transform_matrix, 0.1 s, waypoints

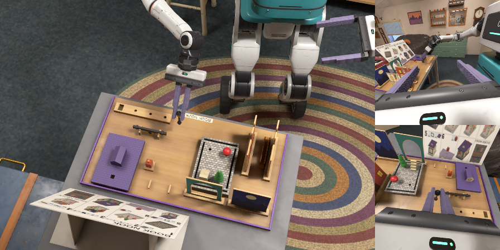R 567 -378 124, 69 -14 -71, -20 -98 0, 17. L 364 82 296, 6 -98 -21, -99 -8 7, 128. Base. Camera 1368 -264 1550, -47 -5 -88, -7 100 -2
right matrix: 0.697 -0.203 0.688 0.567 -0.145 -0.979 -0.143 -0.378 0.703 0.000 -0.711 0.124; gripper: 0.017
left matrix: 0.087 -0.994 0.059 0.364 -0.202 -0.076 -0.976 0.082 0.976 0.073 -0.207 0.296; gripper: 0.128
base: 0.000 0.000 0.000

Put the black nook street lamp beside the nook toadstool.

right matrix: 0.706 -0.039 0.707 0.592 -0.031 -0.999 -0.024 -0.344 0.708 -0.005 -0.707 0.125; gripper: 0.000
left matrix: 0.087 -0.994 0.059 0.364 -0.202 -0.076 -0.977 0.082 0.976 0.073 -0.207 0.296
